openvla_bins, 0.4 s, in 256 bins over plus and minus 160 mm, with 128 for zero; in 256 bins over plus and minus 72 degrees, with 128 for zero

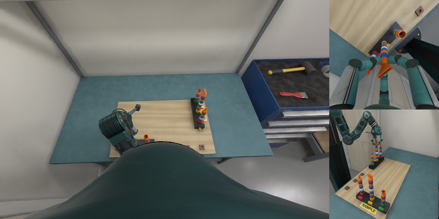R -178 108 663, 0 51 86, 26 83 -49, 18, tips 0 -17 151, 16 9 151, -14 8 151. Base. Camera 867, 0 -51 -86

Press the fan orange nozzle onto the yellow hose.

128 138 142 127 128 128 33 128 128 128 129 128 128 128 128 128 128 128 128
